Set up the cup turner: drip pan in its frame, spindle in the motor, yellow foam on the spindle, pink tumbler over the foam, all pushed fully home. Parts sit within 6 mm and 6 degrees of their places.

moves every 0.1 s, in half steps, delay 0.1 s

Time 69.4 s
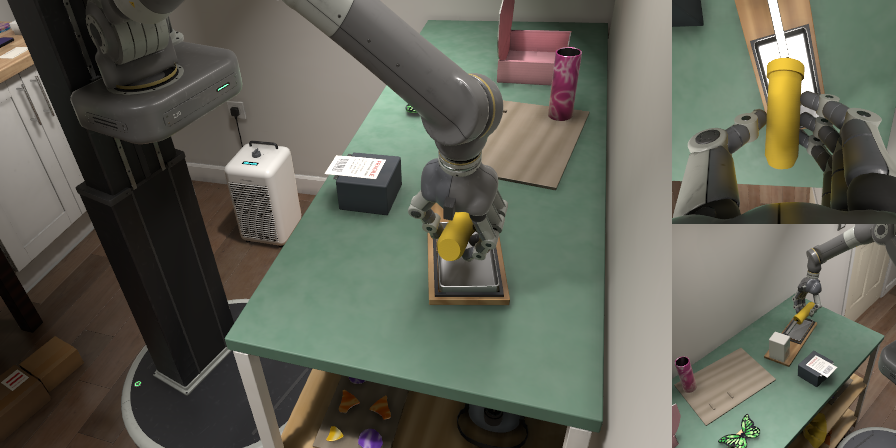C537 R532656445505596527592507461042t500465675i530529678m500531678r470526678e454534459

hold
hold
R501500501
R501500507
R500498511
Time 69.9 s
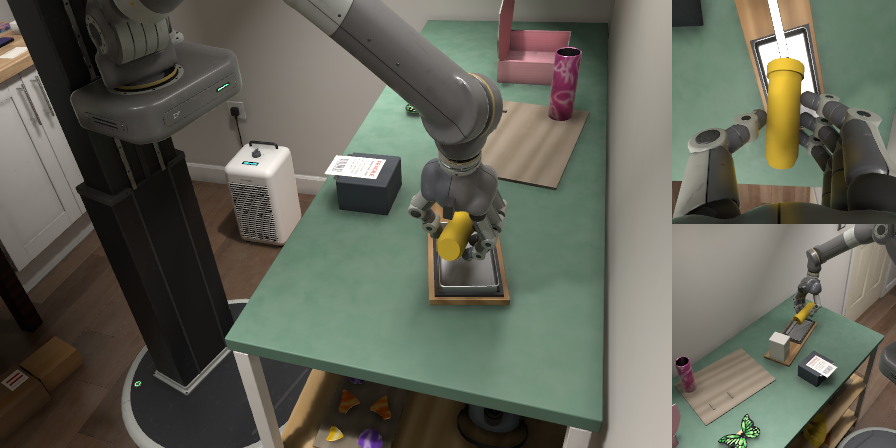C537 R532656445505596527592507461042t500465675i530529678m500531678r470526678e454533459

R500498511
R501500507
R503502506
R503504503
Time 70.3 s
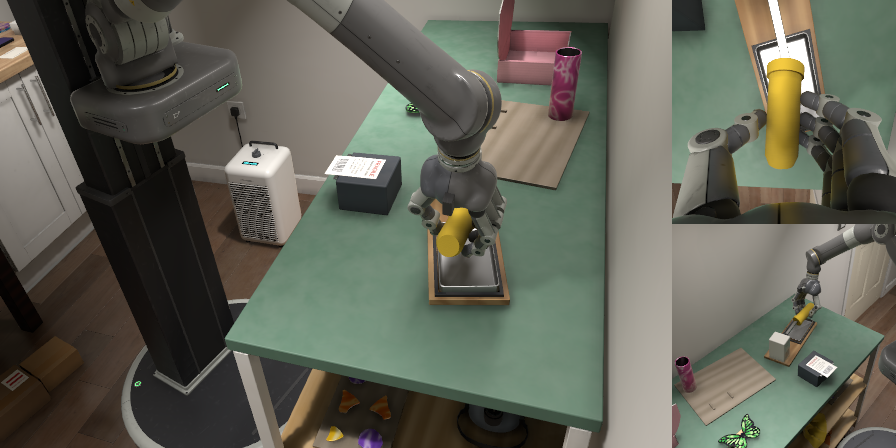C537 R532656447505596527592507461042t500465675i530529678m500531678r470526678e455532460

R506504500
R507504499
R507506499503498500500
R509508497507494499500
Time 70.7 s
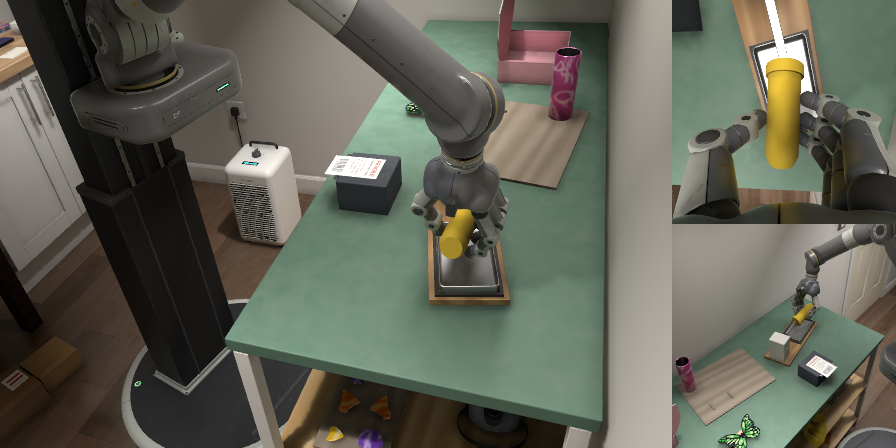C537 R534657447504596527592507461042t500466675i530529678m500530678r470526678e455534460

R507510496510488499500
R509508494513486499500
R507508496513488499500
R507510496513488499500
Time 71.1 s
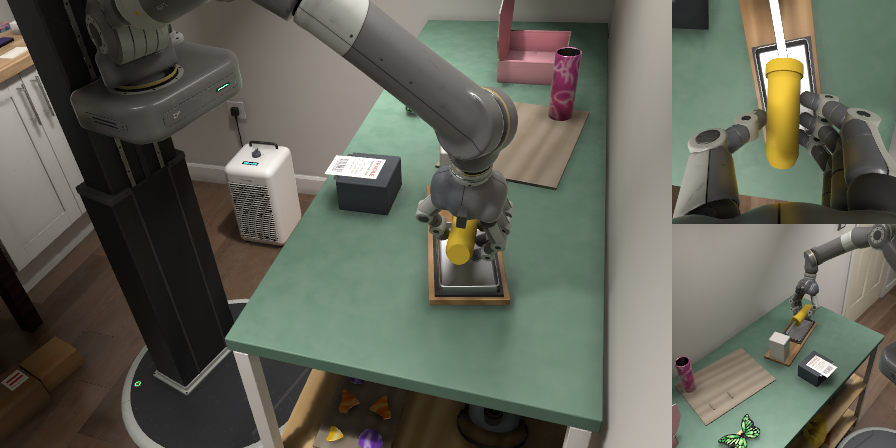C537 R535658446502594535595509470042t500466675i530528678m500530678r470526678e457540457

R509510497513488496500
R510508499511488497500
R508508500513488499500
R508508503513488499500
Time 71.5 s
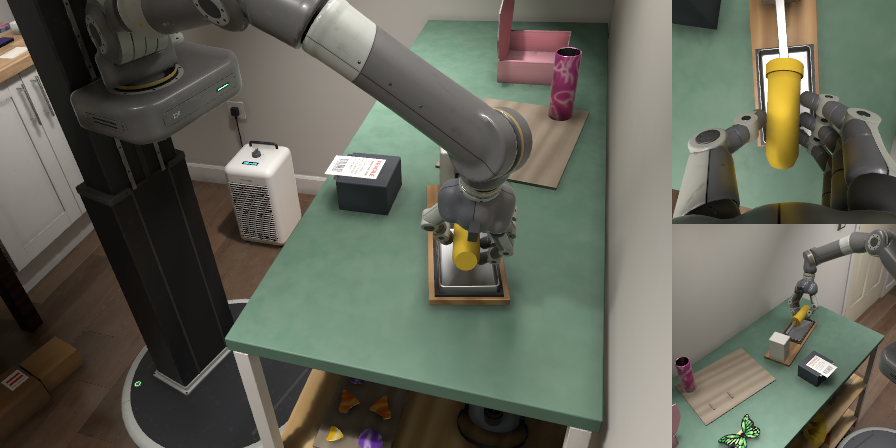C537 R537660446500590544598510480041t500466675i530528678m500530678r470526678e459549454

R506508506513488499500
R506504509510490499500
R503502511
R500500511
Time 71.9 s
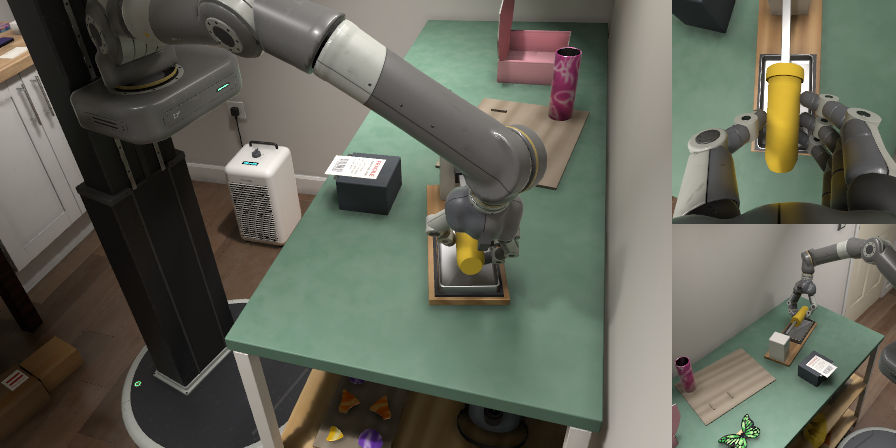C537 R538661447497586551599510489041t500466675i530528678m500530678r470526678e461559453

R500498511500500500500
R500498511
R501498513
R501498513
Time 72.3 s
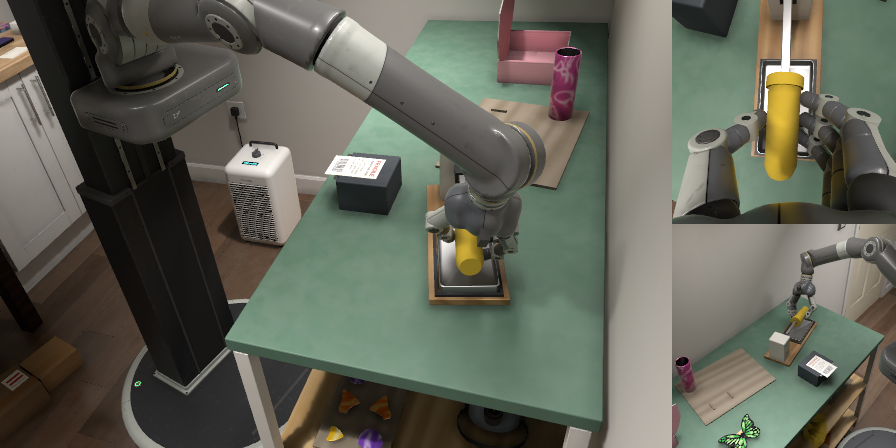C537 R538661450497586551599510489041t500466675i530528678m500530678r470526678e461557453

R500500514
R500500511
R500500511
R501500513t500502500i500500501r500497499
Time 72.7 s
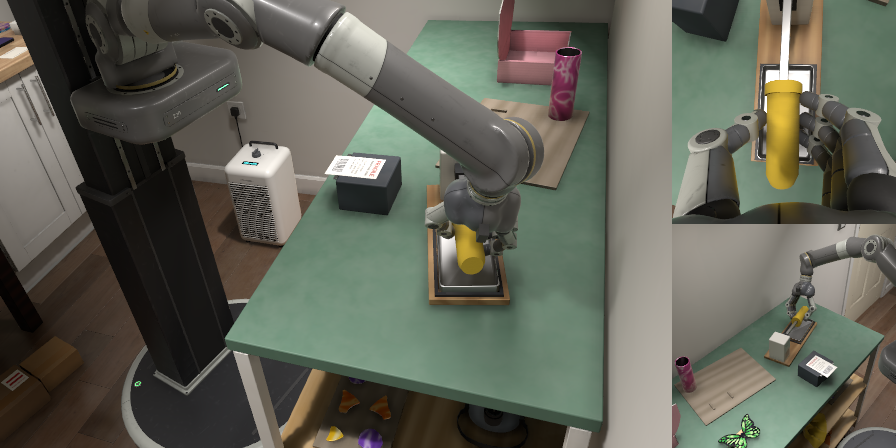C537 R538661452497586551599510489041t500466675i530528677m500530678r470527678e461556454

R501500516
R503500514
R503498514
R503500517
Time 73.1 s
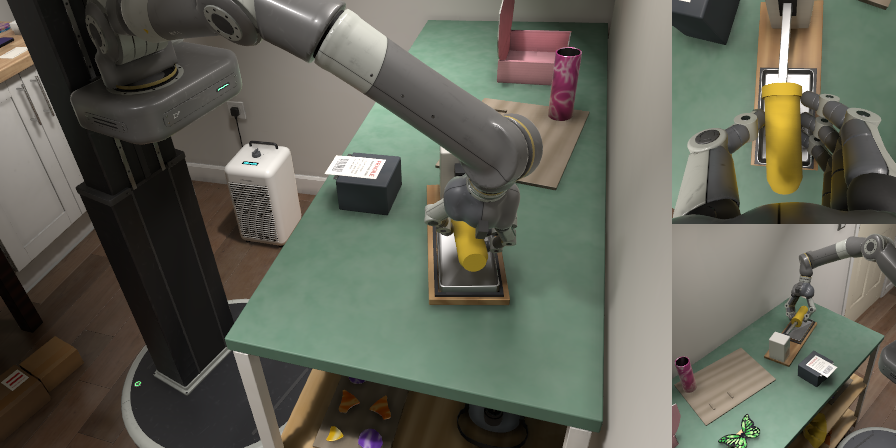C537 R539661454497586551599510489043t500464676i530530679m500531678r470527678e461555454

R500500500
hold
Ri500496499r500498500
hold
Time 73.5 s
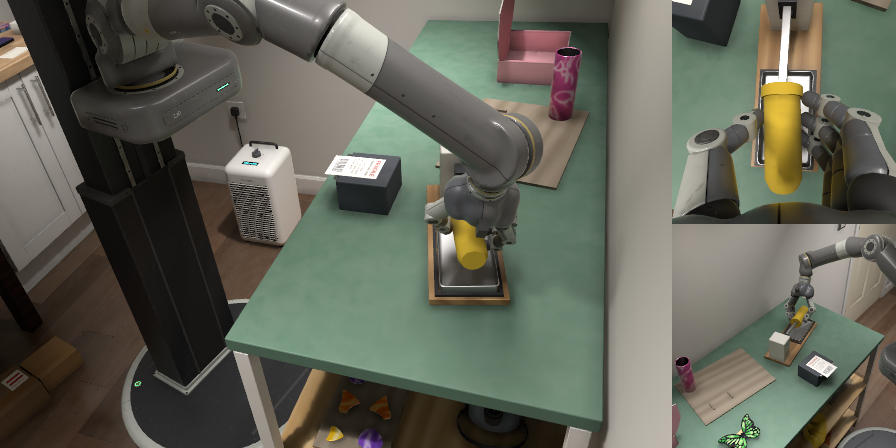C537 R539661454497586552599510489045t500463676i530531679m500531678r470527678e461555454

hold
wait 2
R500502503
R500502508
R501500513
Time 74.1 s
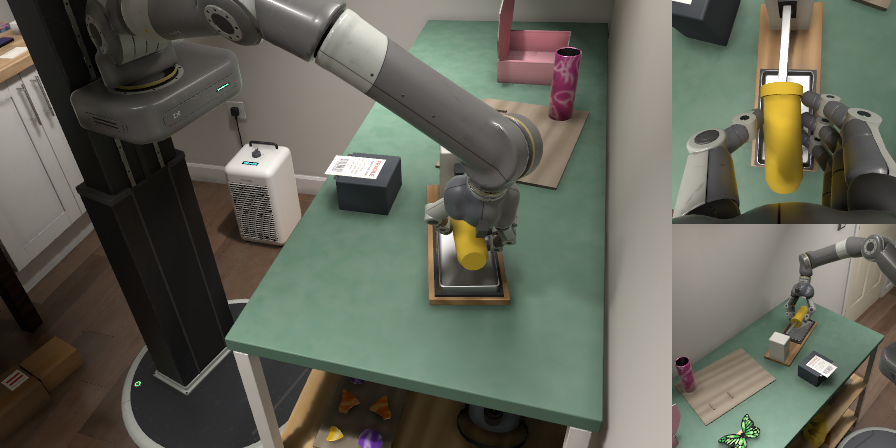C537 R539661454497586551599510489046t500463676i530531679m500532678r470528679e461555454

R501500516
R503500517500498500500
R503500517
R500500500500500500500
